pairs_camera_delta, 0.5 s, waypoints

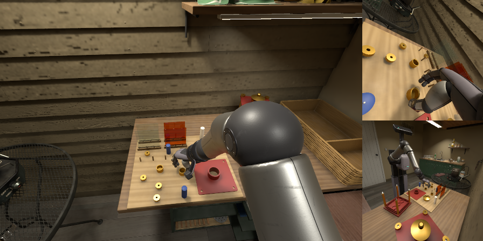R 2 190 650, 0 80 60, -72 -42 55, 41, tips 13 13 104, 20 66 105, 6 66 106, -8 34 56. Base. Camera 594, 0 -79 -61

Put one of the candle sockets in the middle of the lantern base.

position x=+1 y=+11 z=+9 rotation rx=+0.0 ry=+0.0 rz=+0.1 grip=+1 thumb thumb_x=+0 thumb_y=+0 thumb_z=+0 index index_x=+0 index_y=+0 index_z=+0 middle middle_x=+0 middle_y=+0 middle_z=+0 ring ring_x=+0 ring_y=+0 ring_z=-1 | base forward=+0 left=+0 turn_left=+0.0
